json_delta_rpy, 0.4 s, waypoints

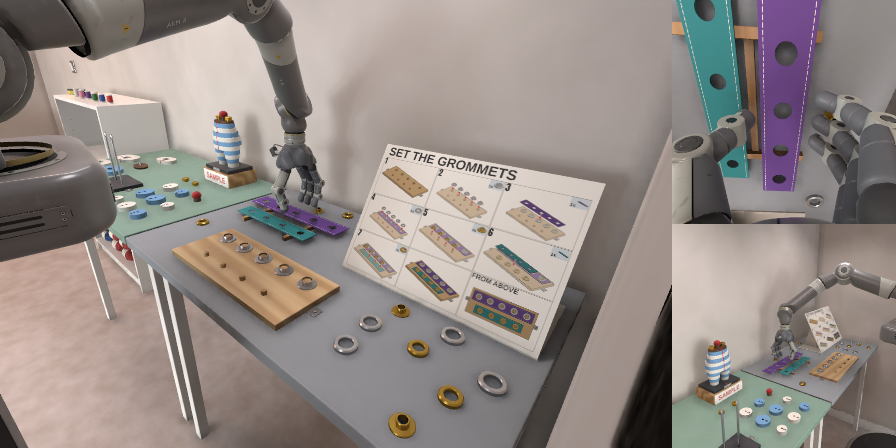R 665 291 52, 0 0 -100, 99 14 0, 69, tips 0 -48 176, 30 45 178, 0 44 178, -30 44 178. Camera 108 -553 435, 59 70 -41, 77 -64 1

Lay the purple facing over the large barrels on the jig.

{"arm": {"position": {"x": 1.7, "y": 0.2, "z": -21.1}, "rotation": {"roll": 0.3, "pitch": -0.4, "yaw": 0.0}, "thumb": {"thumb_x": 0.0, "thumb_y": 0.0, "thumb_z": 0.1}, "index": {"index_x": 0.0, "index_y": -0.1, "index_z": 0.1}, "middle": {"middle_x": 0.0, "middle_y": 0.4, "middle_z": 0.0}, "ring": {"ring_x": 0.0, "ring_y": 0.1, "ring_z": 0.1}}}
